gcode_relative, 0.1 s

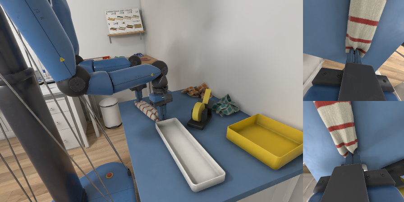R 441 -84 21, -1 0 -100, 97 23 -1, 5. L 374 155 21, -1 0 -100, -97 -23 1, 4. Base. Camera 275 -688 397, 18 89 -42, 97 -24 -10

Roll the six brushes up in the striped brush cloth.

T1 G91 G1 X0.1 Y0.7 Z2.6 A-0.1 B-0.7 C0.0 S0.0
T2 G91 G1 X0.2 Y0.0 Z3.0 A0.0 B-0.9 C0.0 S6.4
